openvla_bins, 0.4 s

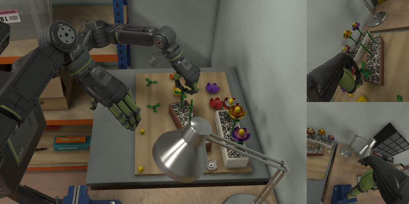R -94 25 834, 1 71 70, 93 26 -27, 96, tips 15 -12 123, 21 106 124, 4 106 125, -13 107 122, -28 104 102. L 120 -37 1274, 1 68 74, -84 -40 38, 2, tips 17 -34 106, 19 -57 108, 6 -44 65, -10 -42 58, -22 -41 53. Base. Camera 998, 0 -71 -70

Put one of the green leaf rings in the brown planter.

128 128 128 128 128 128 255 128 128 128 128 128 128 128 128 128 128 128 128 128 128 128 128 134 133 128 128 128 0 128 128 128 128 128 128 128 128 128 128 128 128 128 128 128 128 128 128
